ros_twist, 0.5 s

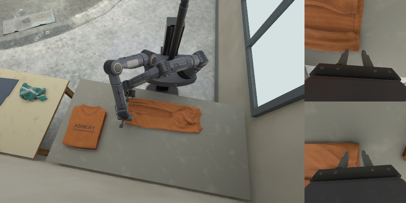R 482 -374 852, 0 0 -100, -8 -100 0, 40. L 273 -360 851, -1 0 -100, -8 -100 0, 40. Base. Camera 808 -202 2069, -38 3 -92, -1 100 4

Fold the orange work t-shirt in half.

right_twist: {linear: {x: 0.004, y: -0.006, z: -0.062}, angular: {x: 0.00, y: 0.00, z: -0.07}}
right_gripper: {position: 0.040}
left_twist: {linear: {x: 0.015, y: -0.004, z: -0.058}, angular: {x: -0.01, y: 0.00, z: 0.00}}
left_gripper: {position: 0.040}
cmd_vel: {linear: {x: 0.000, y: 0.000}, angular: {z: 0.000}}
